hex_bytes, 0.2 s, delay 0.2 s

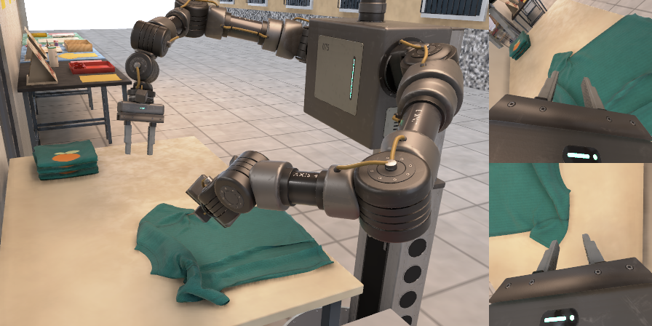R -267 380 1060, -5 95 -31, -90 -18 -41, 45. L -79 443 881, -23 49 84, 74 65 -18, 44. Base. Camera 583, 0 36 93, 100 -1 0

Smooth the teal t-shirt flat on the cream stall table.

80080080080080080096879882D7F165D787934987800800800
